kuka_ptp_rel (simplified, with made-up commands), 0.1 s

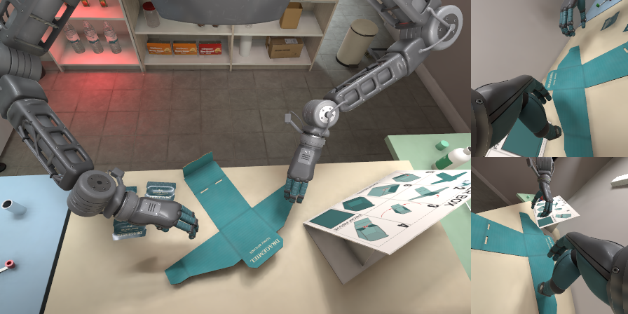R joints 30 50 -57 96 101 -38 -78, 483 -132 108, 23 26 -94, 7 96 29, 60, tips 15 10 124, 21 84 125, 4 84 125, -12 85 122. L joints 21 66 -71 127 -8 -45 59, 388 193 100, 24 7 -97, -85 51 -17, 60, tips 15 -9 124, 21 -84 125, 4 -84 125, -12 -85 121. Torso joints 529. Camera 660 -44 745, -51 10 -86, 9 99 7

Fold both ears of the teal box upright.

R: PTP_REL {A1 1.42, A2 -2.88, A3 1.11, A4 -5.47, A5 1.82, A6 -4.19, A7 -6.88}
R: GRIP(59.9)
L: PTP_REL {A1 -1.47, A2 1.87, A3 -0.13, A4 0.02, A5 -3.71, A6 2.48, A7 0.53}
L: GRIP(60.1)
